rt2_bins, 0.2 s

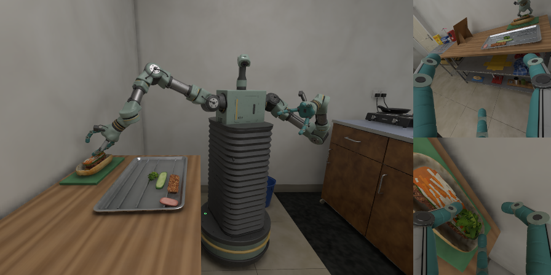R 133 -840 104, -25 -71 -66, -93 -2 37, 75, tips 0 -46 147, 39 23 147, -39 23 146. L 420 71 255, 24 -93 -27, -95 -28 12, 142, tips 0 82 147, 71 -41 147, -71 -41 147. Base. Camera 1172 -647 389, -91 33 -24, 34 94 1

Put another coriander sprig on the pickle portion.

0 132 131 143 128 128 133 122 128 130 128 126 127 128 129 127 128 128 128 128 128 128 128 0 128 128 128 128 128 128 128 128 128 128 128 128
